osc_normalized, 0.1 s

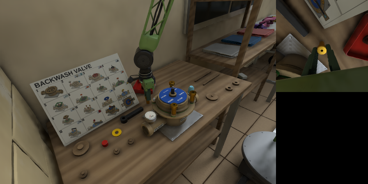R 916 -66 37, -1 0 -100, 28 -96 0, 26. Base. Camera 911 567 529, 7 -82 -57, -99 -1 -11

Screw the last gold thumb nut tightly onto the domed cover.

[-0.001, 0.000, 0.042, 0.000, 0.000, 0.173, 0.62, 0.000, 0.000, 0.000]
